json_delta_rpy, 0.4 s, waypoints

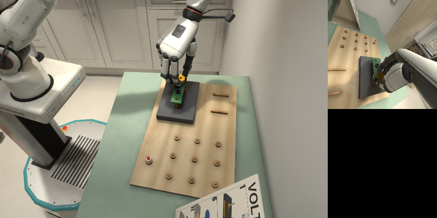R 652 143 111, 2 -1 -100, -43 -90 0, 26, tips 21 43 177, 34 91 179, 9 90 178, -14 57 90, -30 56 80. Camera 829 -446 670, -25 59 -77, 94 33 -5

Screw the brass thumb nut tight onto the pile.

{"arm": {"position": {"x": -1.8, "y": -0.6, "z": 6.0}, "rotation": {"roll": -0.1, "pitch": 0.9, "yaw": 39.9}, "grip": 0.21, "thumb": {"thumb_x": 0.1, "thumb_y": -0.8, "thumb_z": -1.0}, "index": {"index_x": -0.3, "index_y": 0.0, "index_z": -0.3}, "middle": {"middle_x": 0.0, "middle_y": 2.3, "middle_z": 0.0}, "ring": {"ring_x": -0.1, "ring_y": 0.1, "ring_z": 0.4}, "little": {"little_x": 0.4, "little_y": -0.3, "little_z": 0.3}}}
